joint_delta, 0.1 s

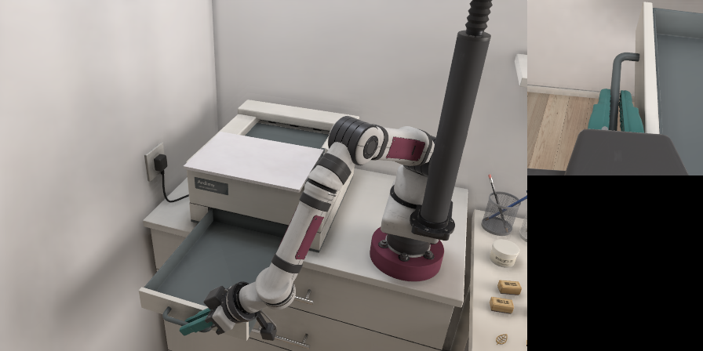R joints -65 59 87 -93 50 118, 371 413 38, 74 0 -67, 1 -100 1, 10. Camera -5 981 779, 31 -80 -51, -93 -36 0

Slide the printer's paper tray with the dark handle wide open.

R498502498499504502515
